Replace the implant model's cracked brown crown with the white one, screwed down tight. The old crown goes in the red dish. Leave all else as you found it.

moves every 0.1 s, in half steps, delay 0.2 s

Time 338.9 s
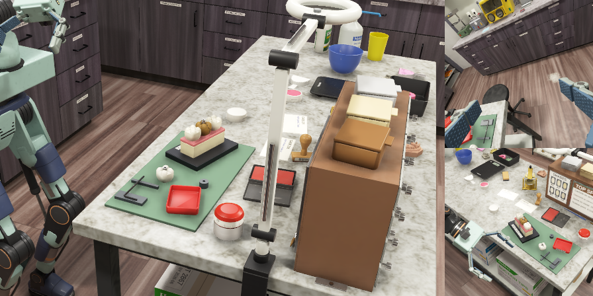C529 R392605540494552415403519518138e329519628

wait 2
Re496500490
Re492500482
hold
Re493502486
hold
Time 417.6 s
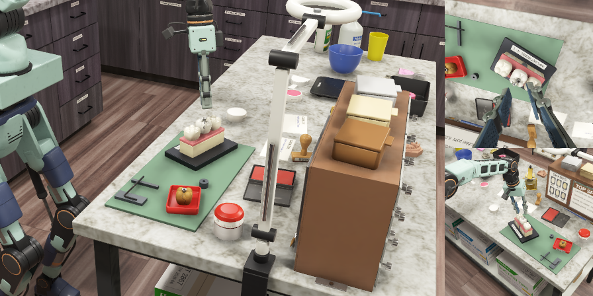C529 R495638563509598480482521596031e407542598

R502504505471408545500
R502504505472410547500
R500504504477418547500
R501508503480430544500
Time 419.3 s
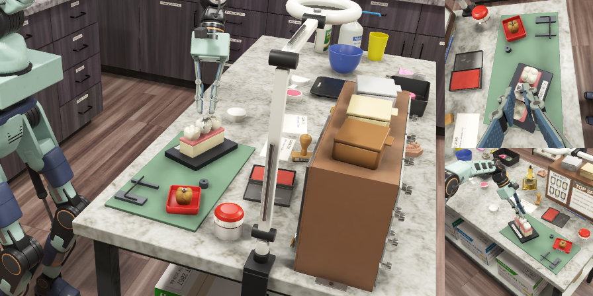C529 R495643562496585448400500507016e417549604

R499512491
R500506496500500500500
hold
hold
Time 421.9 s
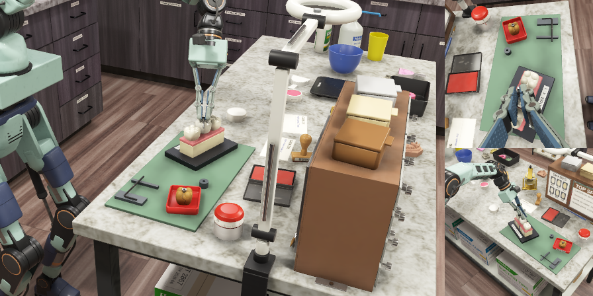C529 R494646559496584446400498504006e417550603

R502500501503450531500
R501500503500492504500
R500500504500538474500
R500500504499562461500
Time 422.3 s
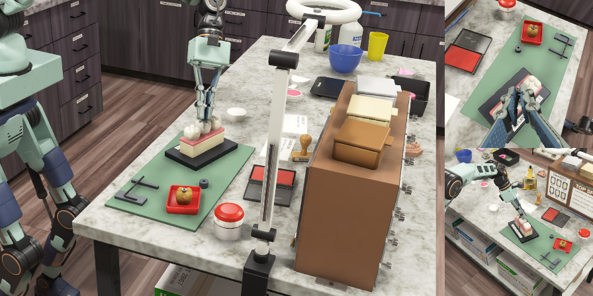C529 R495646559496584446408476469006e417551601

R501500503499566459500
R501500503497566458500
R501500503499560461500
R500500504500524485500
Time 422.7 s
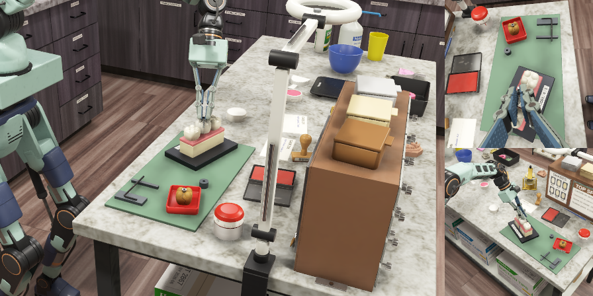C529 R494645559496584447401503512006e417550604

R501500503500484511500
R502502501502464522500
R502500501504464523500
R502500501503476514500
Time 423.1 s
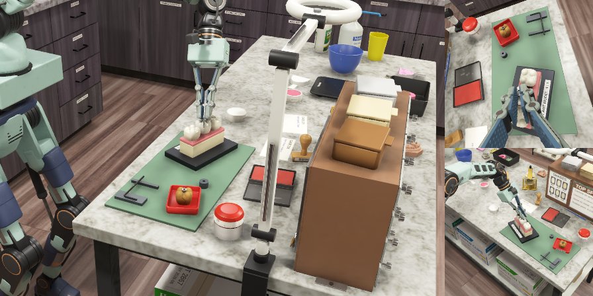C529 R494645560496584446403509521006e417550605

hold
hold
hold
R501498503
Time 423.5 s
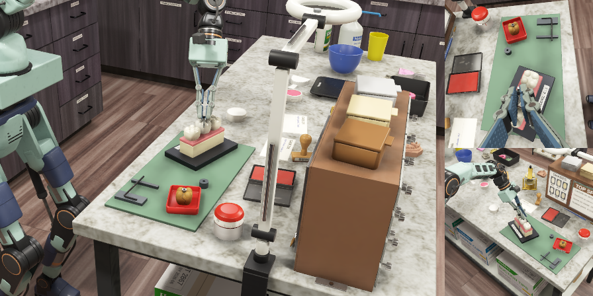C529 R495645560496584447400500507006e417550604

R500496504
R501494507
R501490507
R501488509
R501490509
hold
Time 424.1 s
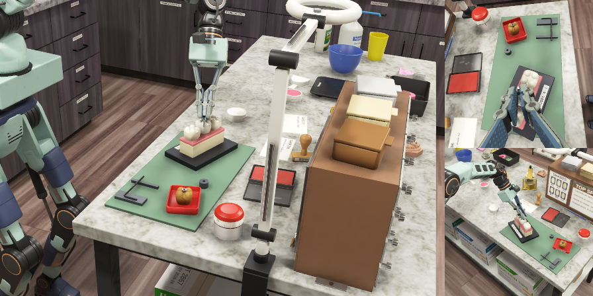C529 R494645560496584447400499507006e417550604

hold
R502500501500500500500
hold
hold
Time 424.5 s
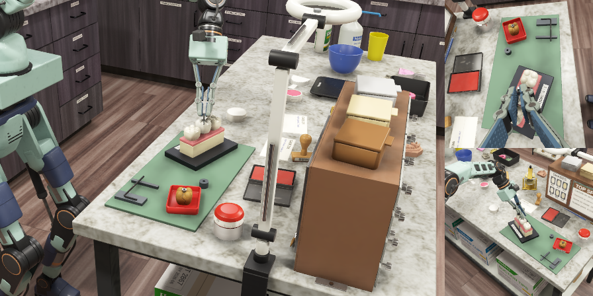C529 R494644561496584446400500507006e417549604

hold
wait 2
R501498503502472516500
R503496503503442536500
R502496505504432543500
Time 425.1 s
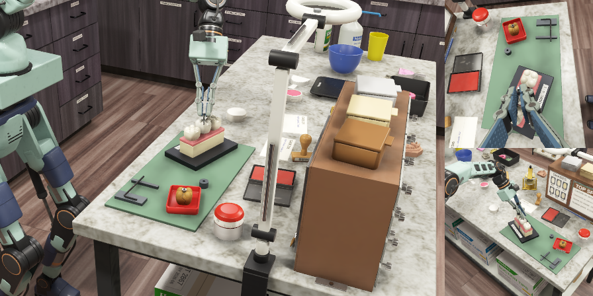C529 R494644561496584446400498504006e417549605

R502494505502440538500
R502494505501486507500
R502496505500538474500
R500498500497564460500
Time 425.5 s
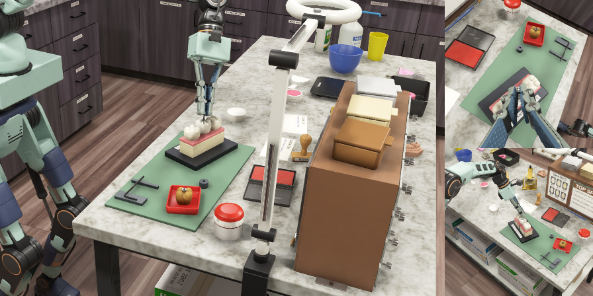C529 R495643561496584446411472463006e416550602

R498500499497564460500
R498498499500540474500
hold
hold
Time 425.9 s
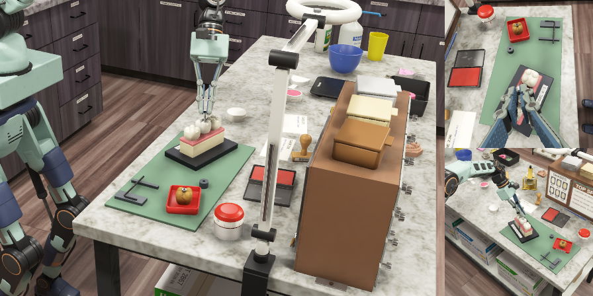C529 R495643562496584446400498504006e416549605

hold
R500488504501498503500
R500478506505492504500
R496478505517476511500
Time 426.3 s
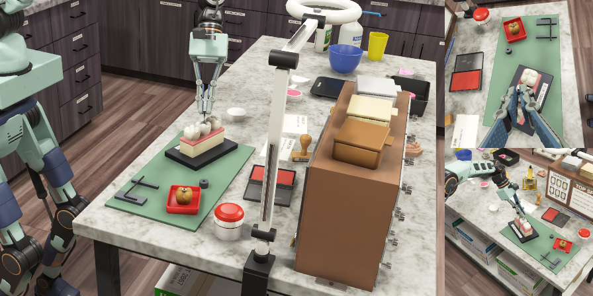C529 R495642562496585447400499506006e416548605

R490488503529456520500
R489496500540436525500
R488498502549422524500
R487498501549420517500
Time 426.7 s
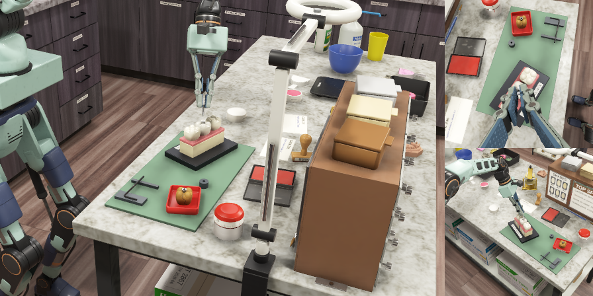C529 R493639563498593464404488475006e411546596

R488498502543426511500
R492498503533442504500
R495500502522460500500
R497500501511480500500
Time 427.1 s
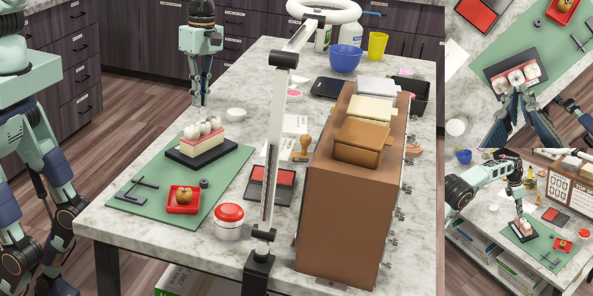C529 R491638564500600495432496427006e406549581

hold
hold
R500500500500500500500
hold
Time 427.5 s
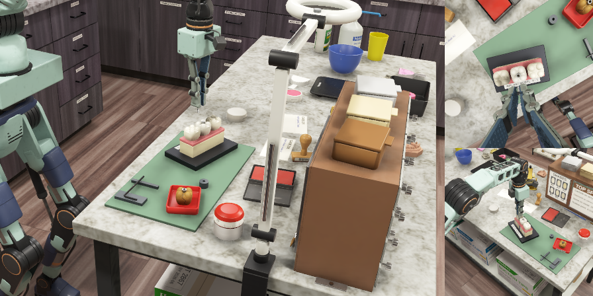C529 R491638564500600500439500421006e405550579

R501500498
R503500497
R505502493
R506502490
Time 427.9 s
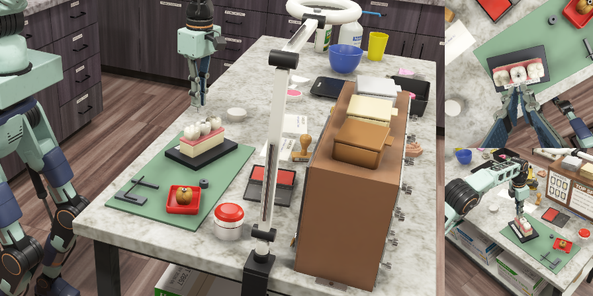C529 R491638564500600500439500421006e405550579

R506502490
R506502491
R506502491
R506502490
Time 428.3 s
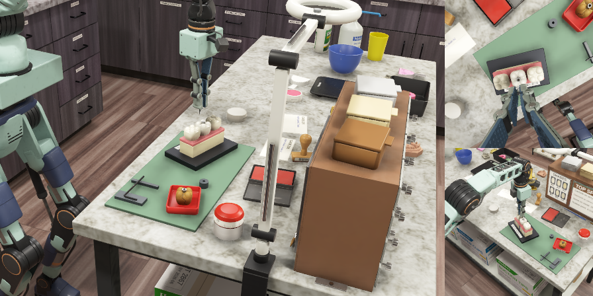C529 R492638562500600500439500421006e407551578

R506502490
R506504491
R505504493
R502504494
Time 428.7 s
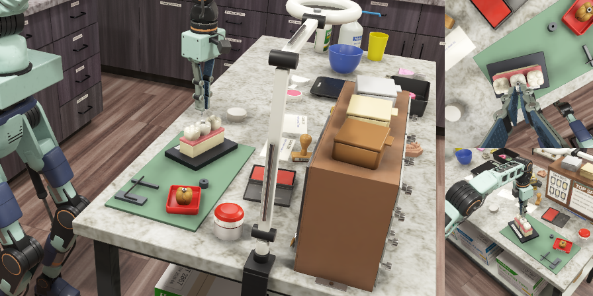C529 R493639560500600500439500421006e408553578

R501508498
R500510500
R500510500
R500510500
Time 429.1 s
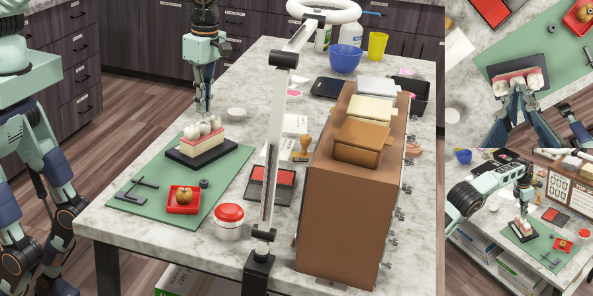C529 R494641559500600500439500421006e409554577

R500510500
R500510500
R500510500
R500512500
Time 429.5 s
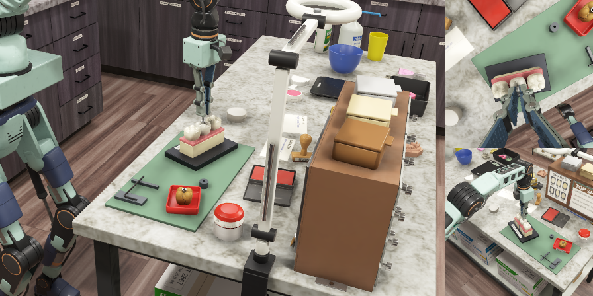C529 R494643559500600500439500421006e409555577

R500512500
R500510500
R501510498
R501510498
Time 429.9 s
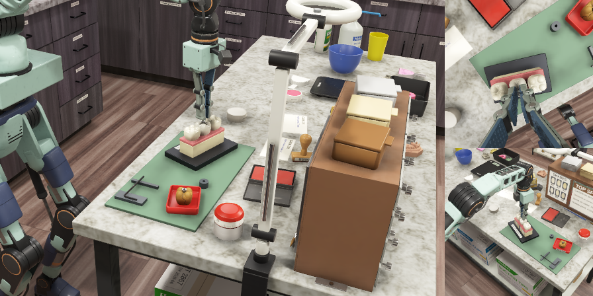C529 R494645559500600500439500421006e409556576

R498510499
R500496500
hold
hold
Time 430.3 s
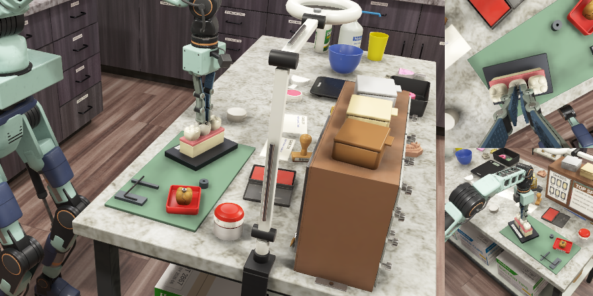C529 R494647559500600500439500421006e410556576

hold
hold
hold
R498500499500500500513
hold
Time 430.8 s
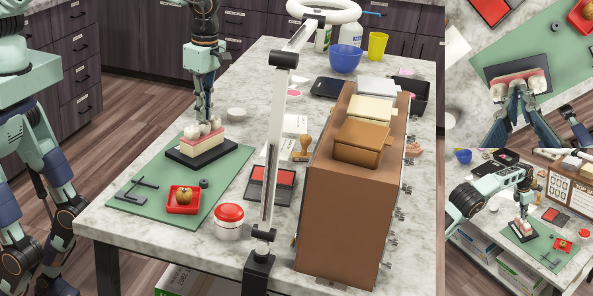C529 R494646559500600500439500421006e410556576

hold
hold
hold
R500494506
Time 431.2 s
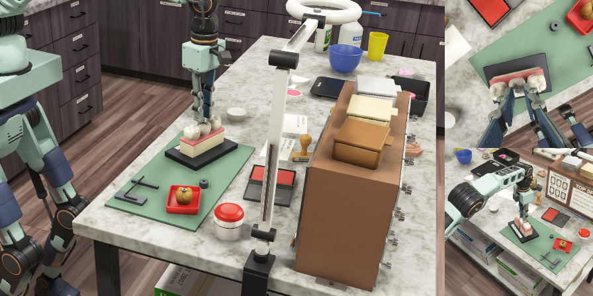C529 R494646559500600500439500421020e410556576

hold
R501498503500500500503
R500500500
hold
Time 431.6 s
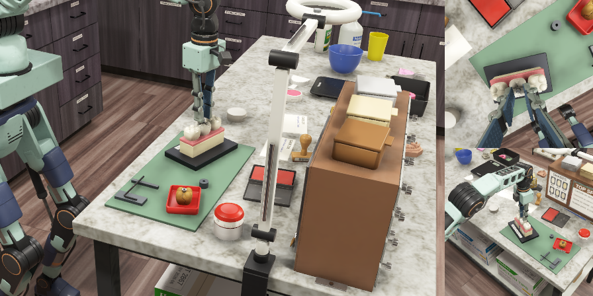C529 R494645560500600500439500421020e409555577

hold
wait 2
R500504500500500500494
R500506500500500500477
R500506500
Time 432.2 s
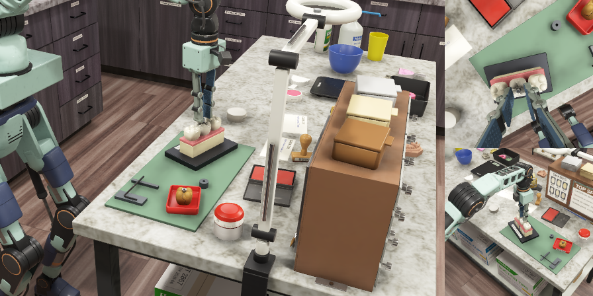C529 R494645560500600500439500421023e409555577

hold
hold
hold
hold
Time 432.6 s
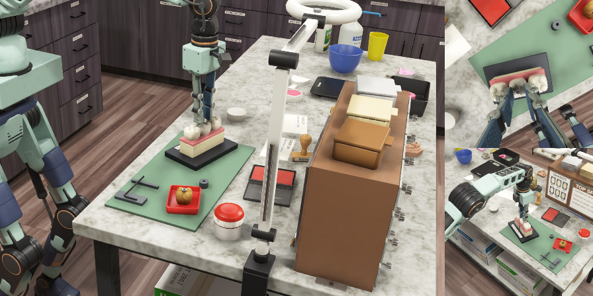C529 R494646560500600500439500421021e410556576

hold
hold
hold
hold
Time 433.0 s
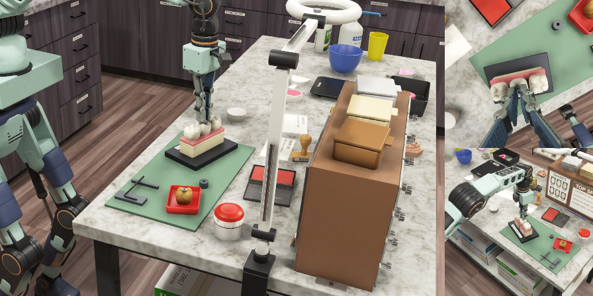C529 R494646560500600500439500421006e410556576

R498500499500510500500
R498500499500528500500
R498502499500560500500
R498502499500590500500
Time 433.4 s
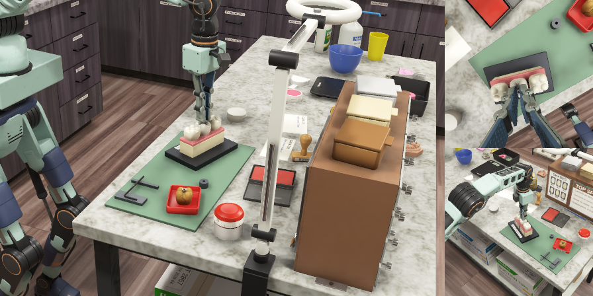C529 R494646560500600500432501427006e410555577

R498502499502606501500
R498502499502608501500
R498502499502610501500
R498502499502608501500
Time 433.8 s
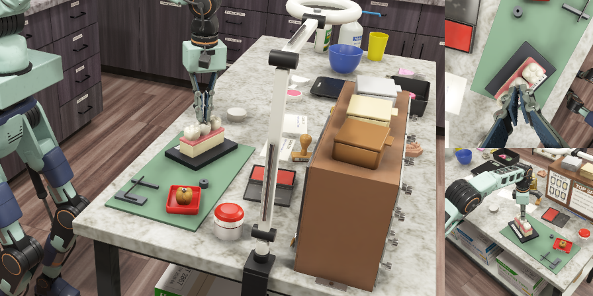C529 R494646560500600500402500481006e411554580

R498502499503610499500
R500502500501610498500
R500502500502610501500
R500502500502608501500
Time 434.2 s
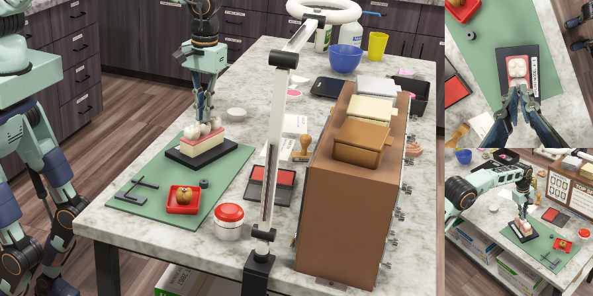C529 R494646560501600500419500558006e412553585

R500502500503608499500
R500502500501608498500
R500502500503608499500
R500502500503608499500
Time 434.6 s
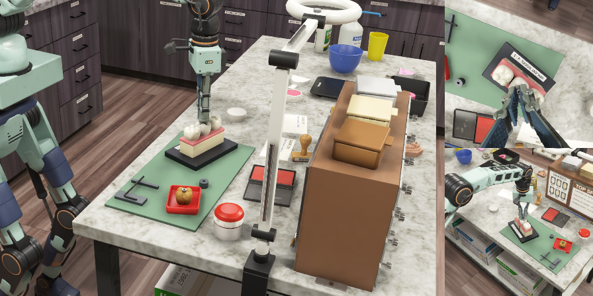C529 R494646560500600500486500599006e414552589

R500502500503608499500
R500502500500608500500
R500502500502606501500
R500502500503608499500
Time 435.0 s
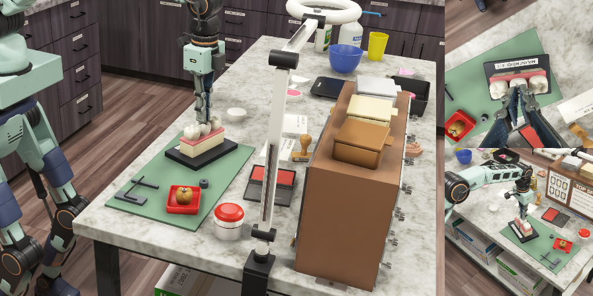C529 R494646560500600500562500579006e416552594

R500502500501608498500
R500502500501608498500
R500502500503608499500
R500502500503608499500
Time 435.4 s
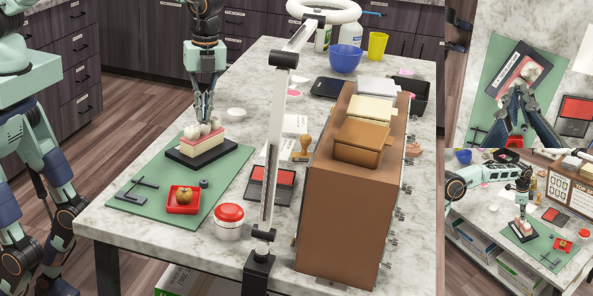C529 R494646560500600500599500510006e418553598

R500502500501608498500
R500502500500608500500
R500502500503608499500
R500502500503604499500
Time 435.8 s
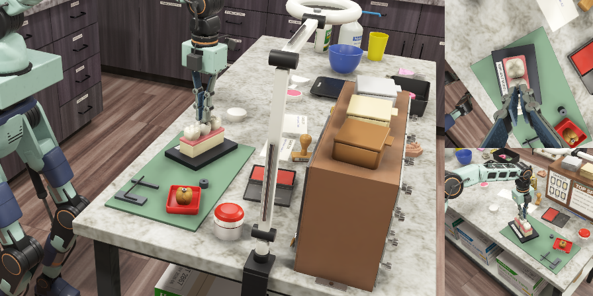C529 R494646560500600500576500435006e420554603

R500502500501590498500
R500502500500570500500
R500502500500540500500
hold
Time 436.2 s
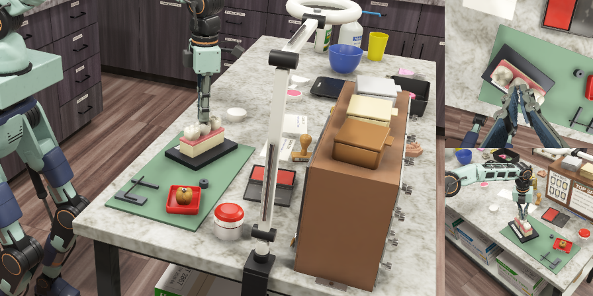C529 R494646560500600500515500401006e422555607

hold
R500502500500482500516
R500502500500460500500
R500502500499430502500
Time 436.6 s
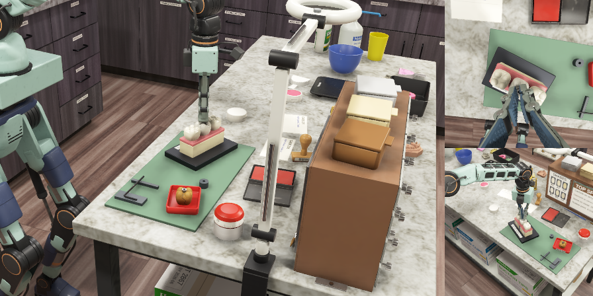C529 R494646560500600499508499400006e423556607

R500504500499404502500
R500500500499392502500
R500498500498390499500
R500498500498392499500
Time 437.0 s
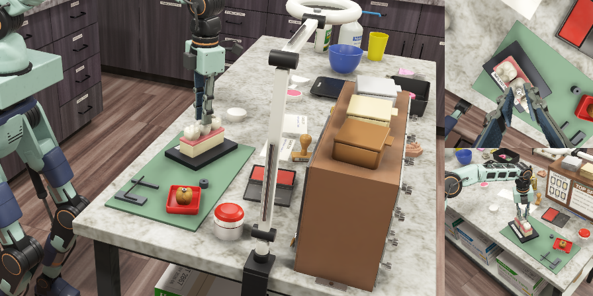C529 R494647560500600500566500425022e421555604

R500498500499392502500
R500500500499392502500
R501500498497392501500
R500500500497392501500
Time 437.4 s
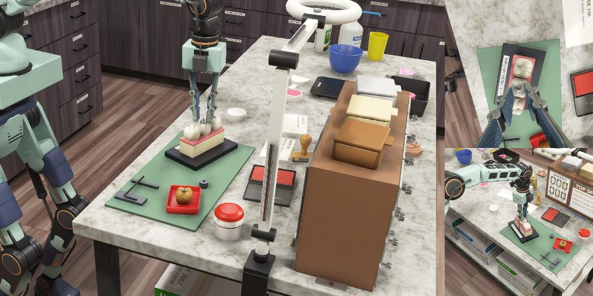C529 R494647560500600500600500496022e419553599

R499500502499392502500
R500500500499390502500
R501500498497392501500
R500500500498392499500
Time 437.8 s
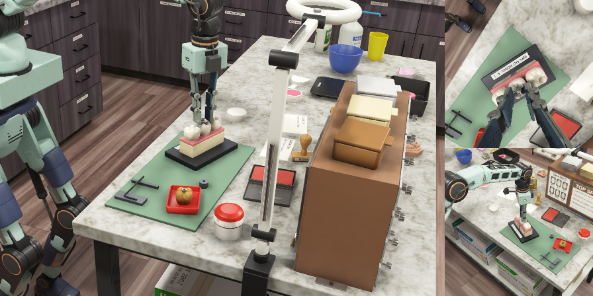C529 R494647560500600500578500562022e417553596

R500500500499392502500
R499500497499390502500
R500502500499392502500
R500500500497392501500
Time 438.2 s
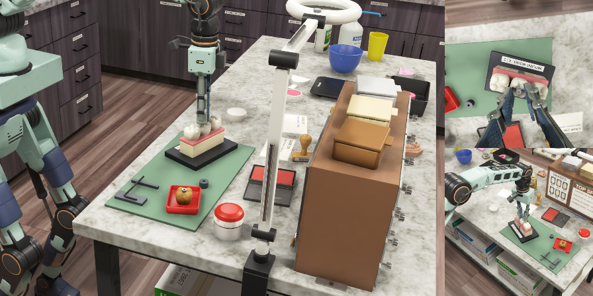C529 R494647560500600500509500600022e415552591

R500500500497394501500
R500500500497392501500
R500500500499392502500
R500500500500392500500
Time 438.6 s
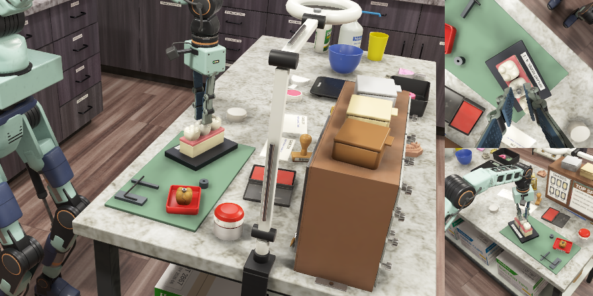C529 R494647560500600499434500575022e413553587

R500500500500392500500
R500500500497392501500
R500502500497392501500
R500502500497392501500
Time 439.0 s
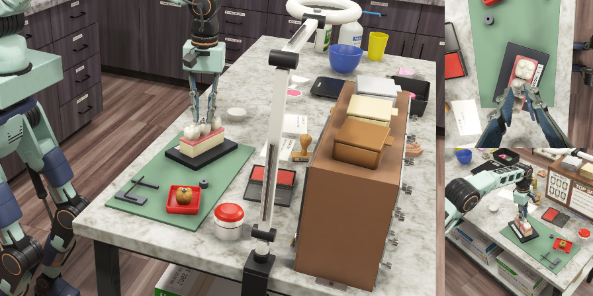C529 R494647560500600500400500504022e412554582

R498500499499398502500
R499500502500420500500
R500500500500448500478
R500500500500482500500
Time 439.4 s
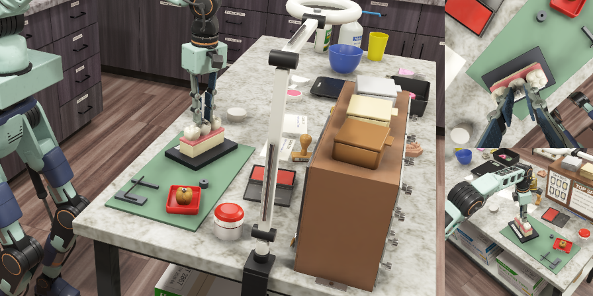C529 R494647560500600500425500434022e410556578

R500500500500518500500
R500500500501560498500
R499500497501592498500
R501500498502606501500
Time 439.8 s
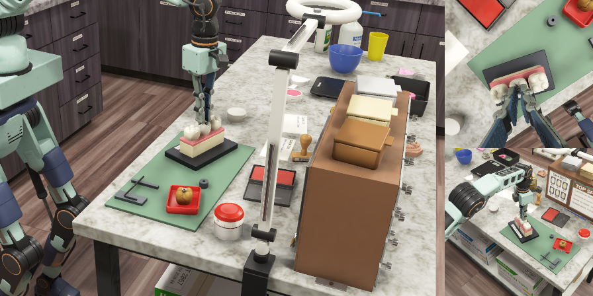C529 R494647560500600500428500431007e410556577

R501498498502608501500
R499498497501608498500
R499498497501608498500
R499498497503608499500
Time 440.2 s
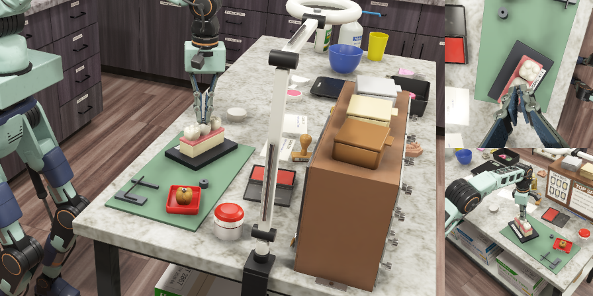C529 R494647560500600500400500501006e411554581

R499498497503608499500
R498498499500608500500
R498498499500608500500
R498498499503608499500
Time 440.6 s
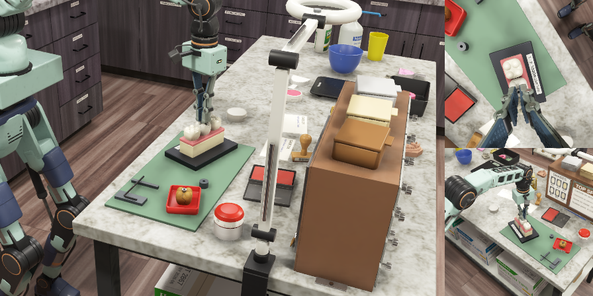C529 R494647560500600500432500573006e413553585

R498498499503608499500
R498498499502608501500
R498498499502608501500
R498498499503608499500
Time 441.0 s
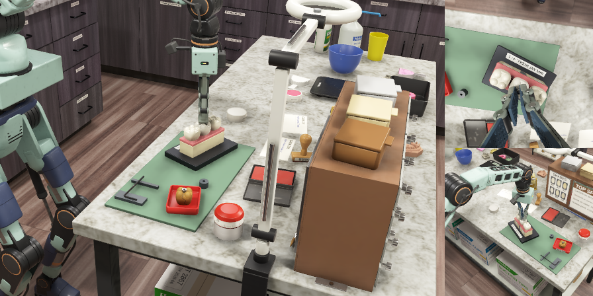C529 R494647560500600500516500599006e415552591

R498498499503606499500
R500498500503608499500
R500498500500608500500
R500498500500608500500
